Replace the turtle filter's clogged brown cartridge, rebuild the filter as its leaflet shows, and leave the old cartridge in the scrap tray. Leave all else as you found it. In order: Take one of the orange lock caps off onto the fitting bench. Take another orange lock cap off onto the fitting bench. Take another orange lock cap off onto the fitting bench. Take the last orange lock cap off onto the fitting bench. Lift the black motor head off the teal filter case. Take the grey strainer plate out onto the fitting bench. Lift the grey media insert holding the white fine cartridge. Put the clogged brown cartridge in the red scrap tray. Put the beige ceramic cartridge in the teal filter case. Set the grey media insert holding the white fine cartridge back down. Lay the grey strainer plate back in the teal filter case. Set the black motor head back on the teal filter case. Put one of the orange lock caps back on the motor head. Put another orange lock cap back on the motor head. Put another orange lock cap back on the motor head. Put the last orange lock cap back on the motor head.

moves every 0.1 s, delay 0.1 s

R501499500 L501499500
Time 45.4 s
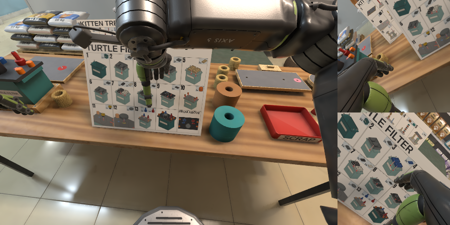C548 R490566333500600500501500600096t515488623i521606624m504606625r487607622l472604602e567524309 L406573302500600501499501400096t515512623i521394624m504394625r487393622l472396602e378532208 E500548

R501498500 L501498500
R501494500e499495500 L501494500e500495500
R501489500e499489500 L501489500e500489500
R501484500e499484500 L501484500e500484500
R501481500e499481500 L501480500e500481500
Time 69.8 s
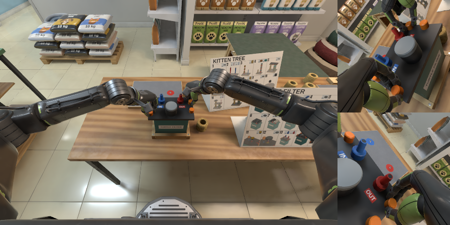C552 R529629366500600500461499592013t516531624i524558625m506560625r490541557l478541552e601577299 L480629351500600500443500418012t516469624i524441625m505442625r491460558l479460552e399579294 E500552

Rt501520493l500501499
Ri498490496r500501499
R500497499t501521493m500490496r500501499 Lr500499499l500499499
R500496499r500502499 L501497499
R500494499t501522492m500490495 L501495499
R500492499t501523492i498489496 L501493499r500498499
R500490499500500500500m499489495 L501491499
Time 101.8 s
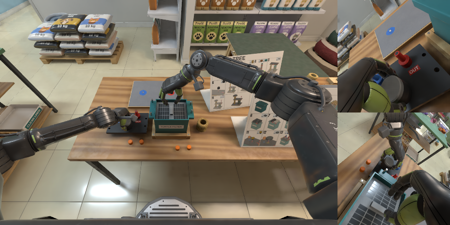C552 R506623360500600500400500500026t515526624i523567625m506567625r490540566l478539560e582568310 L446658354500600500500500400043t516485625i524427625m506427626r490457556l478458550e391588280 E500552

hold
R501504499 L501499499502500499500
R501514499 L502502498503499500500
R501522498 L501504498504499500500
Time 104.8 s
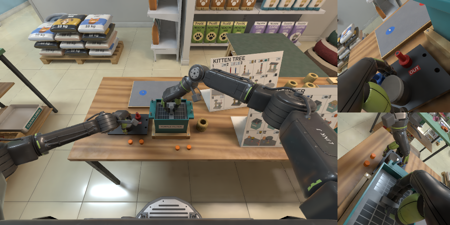C552 R506637360500600500400500500010t515533624i523559625m507558626r490540560l479539555e580576309 L446663354500600504500504400067t515494624i523412626m507412626r490460566l479461560e391591279 E500552

R501490499 L501486499
R501482499e501490503 L500474499
R501476499e503485503 L500461499
R501471499 L502451499
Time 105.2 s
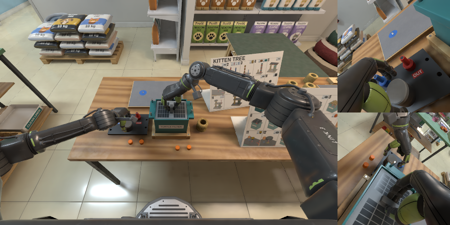C552 R506632360500600500400500500011t515533624i523559625m507559626r490541559l479540554e581575309 L446655354500600504500504400067t515494624i523412626m507412626r490460566l479461560e390589278 E500552

R501469498 L506447499e495478508
R504471497 L511452500499503501500
R509476495 L516464501499507501500
R514482491 L519475501499512500500
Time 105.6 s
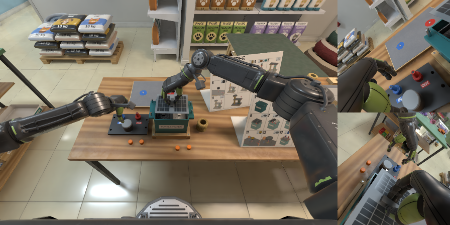C552 R508620359500600500400500500011t515533624i523559625m507558626r490541559l479540554e585567310 L450634354500600504496504400067t515494624i523412626m507412626r490460566l479461560e388579282 E500552

R519486487 L519483501500516500500
R526490483 L518487501500518501500
R532495480t500506499m499495498r499501499 L518490500500519501500
R537500478e534499480 L520491501500519500500
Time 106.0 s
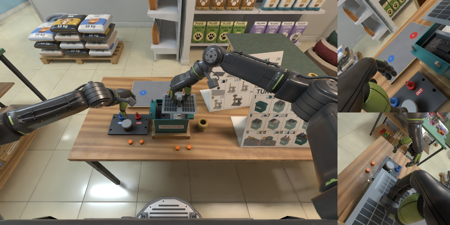C552 R516616354500600500400500500011t515533624i523559625m507558626r490541559l479540554e592566307 L457628355500600504474503404067t515494624i523412626m507412626r490460566l479461560e388577284 E500552

R539503476e535498477 L522493501499518500500
R539504476 L524493502499518500500
R539504476 L524494501500519500500
R539504476 L524493502500519500500
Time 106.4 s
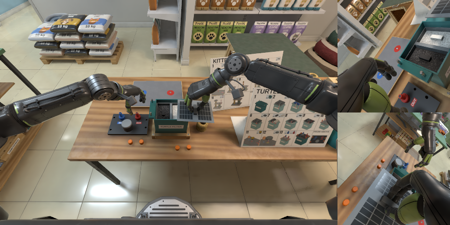C552 R532617344500600500400500500011t515533625i523559625m506558626r490541559l478540554e608565297 L466625356501600502448502414067t515494624i523412626m507412626r490460566l479461560e391575288 E500552

R537505476 L523494501500518500500
R534508478 L524493501500518500500
R529512481 L523494501500519500500e516494516
R523518485 L523493502500519500500
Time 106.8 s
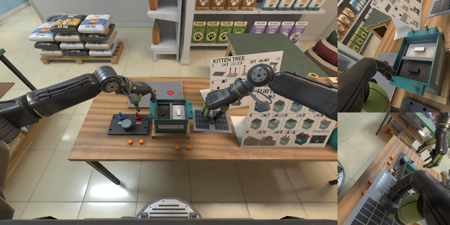C552 R547620335500600500400500500011t515533625i523559625m506558626r490541559l478540553e619566284 L476623357501600502427502432067t515494624i523412626m507412626r490460566l479461560e396574294 E500552

R518523488t499507498 L523494502500518500500
R513528491e504505492 L523494502499518501500
R509534494 L522494502499519501500
R504539496 L521494501500519500500
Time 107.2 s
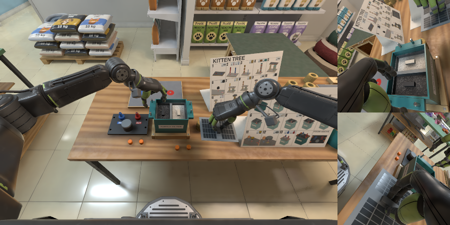C552 R555632331500600500400500500010t515533625i523559625m506558626r490541559l478540553e624568277 L487621359500600501411501454067t515494624i523412626m507412626r490460566l479461560e404572301 E500552

R501542498 L520496501500518500500
R499542499 L518496501500518500500
R499540499 L516497501500519500500
R499535499e492514504 L516499500500518500500
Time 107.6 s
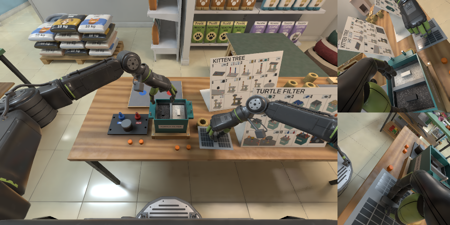C552 R556652330500600499400500500010t515533625i523559625m506558626r490541559l478540553e620577278 L496619360500600500401500484067t515494624i523412626m507412626r490460566l479461560e417573307 E500552

R499529499e492512505 L517500500500515500500
R499522499e493510504 L516503501500511500500
R498516498500501500500 L512510501
R499509498 L507510499
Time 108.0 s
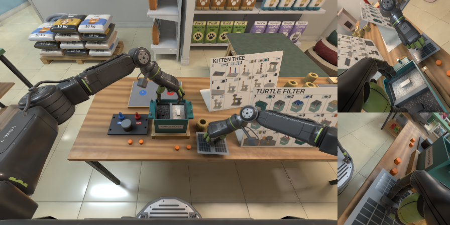C552 R555662330500600500400500500010t515533625i523559625m506558626r490541559l478540553e618580279 L502620360500600500400500500067t515494624i523412626m507412626r490460566l479461560e425573310 E500552

L502506498
R499498500501500500500 L500500499
hold
R499499499
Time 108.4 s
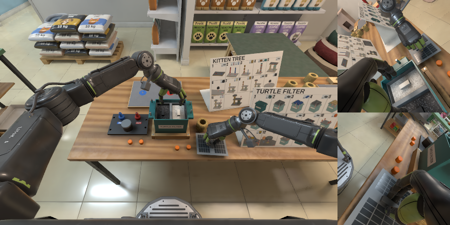C552 R555664330500600500400500501010t515533625i523559625m506558626r490541559l478540553e618582279 L504623360500600500400500500067t515494624i523412626m507412626r490460566l479461560e427575310 E500552

hold
hold
R497499499 L498499499
L497499499
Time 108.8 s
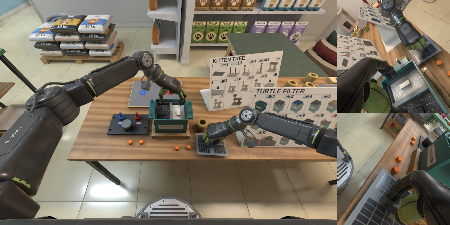C552 R555664330500600500400500501010t515533625i523559625m506558626r490541559l478540553e617582279 L504623361500600500400500500067t515494624i523412626m507412626r490460566l479461560e427575310 E500552

hold
hold
hold
R499501499500498500500 L499501498t500489500i500509500m500511500
R499504499500497500500 L499502499t500488500i500511500m500512500
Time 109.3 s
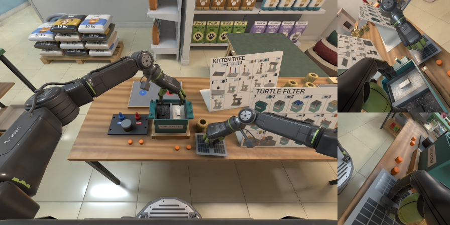C552 R555664330500600500400500501010t515533625i523559625m506558626r490541559l478540553e617582279 L503623361500600500400500500066t515494624i523412626m507413626r490460566l479461560e427575310 E500552

R499505499500497500500 L499503499t500488500i500511500m500512500
R499505499500497500500 L500503499t500490500i500512500m500513500
R499505499 L500504499t500491500i500512500m500508500
R499505499 L499504499t500491500i500506500m500506500
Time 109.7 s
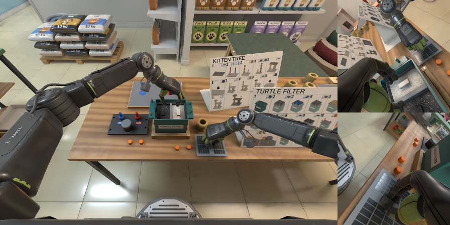C552 R555667330500600500400500496010t515533625i523559625m506558626r490541559l478540553e615584280 L504625361500600500400500500036t515479624i523428626m507429626r490460566l479461560e427576310 E500552

R499503499 L499503499t500497500i500504500m500503500
L499503499m500501500
L499503499t500497499i500504499m500504499r500500499l500500499
L499504500t499500500i500501500m500501500r500500501l500499500
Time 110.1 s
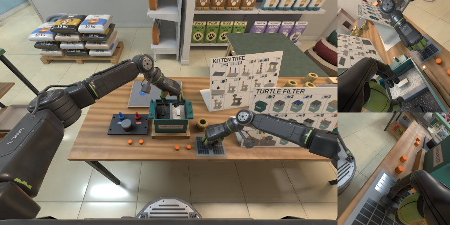C552 R555668330500600500400500496010t515533625i523559625m506558626r490541559l478540553e615585280 L504627361500600500400500500026t515474624i523433626m507433626r490460566l479461560e428577310 E500552

L499503500t500498500r500500501l500499500
L499503499i500499500r500500501l500500501
L499503499t500499500
L499504499
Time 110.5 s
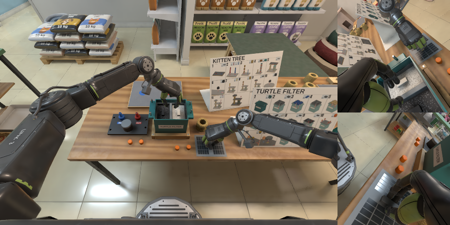C552 R555668330500600500400500496010t515533625i523559625m506558626r490541559l478540553e615585280 L504629361500600500400500500023t515472624i523434626m507435626r490460567l479460560e428578310 E500552

L499507499
L499512499
L500518499
L500522499
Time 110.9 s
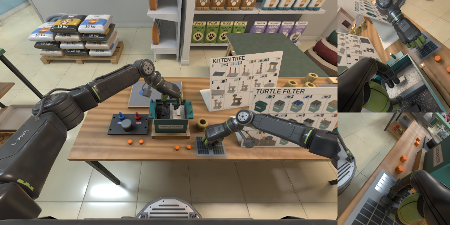C552 R555668330500600500400500496010t515533625i523559625m506558626r490541559l478540553e615585280 L504632361500600500400500500023t515472624i523434625m507434626r490460567l479461560e429579309 E500552

L499519499e505506499
L499513499
L499506499
hold
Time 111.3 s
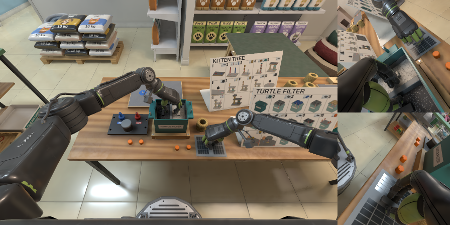C552 R555668330500600500400500496010t515533625i523559625m506558626r490541559l478540553e615585280 L504640361500600500400500500023t515472624i523434625m507435626r490460567l479461560e431582309 E500552

hold
R500499499t499503499i500499500m500498499 Lt500495500i500505500m500505500
R500497499t500499500i500499500m500499500
Rt500498500i500502500m500502500 Li500505500m500505500
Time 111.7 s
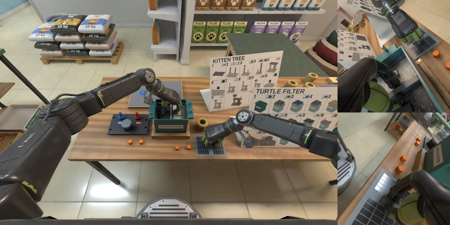C552 R555668330500600500400500496011t515533625i523560625m506558626r490541559l478540553e615585280 L504641361500600500400500500018t515470624i523436625m507437626r490460567l479461560e431583309 E500552

Rt500496500i500505500m500504500 Lt500496500i500505500m500505500
Rt500493499i500509500m500510499r500500502l500500502 Lt500496500i500505500m500505500
Rt500495499i500506500r500500503l501499503 Lt500496500i500505500m500506500
Rt500497500m500505500r500500504l501498503 Lt500499500i500502500m500502500
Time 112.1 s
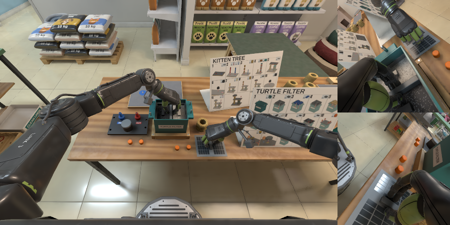C552 R555668330500600500400500496025t515526624i523567625m506566625r490541560l478540555e615584280 L504641361500600500400500500009t515467625i524442626m507443626r490460567l479461560e430583308 E500552

Rm500501500r500501503l501499503 Lt501492497i499504498m499504497r500500499l500500499
Rr500500502l500500502 Lt502484494i499507497m499507496r500500497l501500497
Rr500500502l500500502 Lt502478492i498509496m499510495
Lr500500497
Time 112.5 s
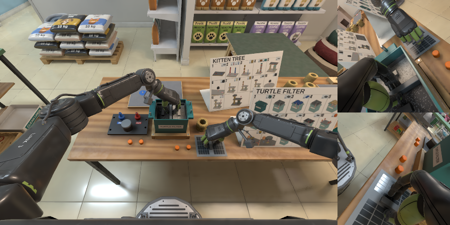C552 R555668330500600500400500496027t514526625i523567625m506568625r490541564l479539558e615584280 L504641361500600500400500500007t515465624i524443625m506443625r490460564l479461558e430583308 E500552

Rl500500501 Lt502480493m499510495r500500497l501500497
R499497499r500499501 L499497499r500500497
R499492499 L499491499r500500497
R498483499r500499501 L499482499r500500497l500500498
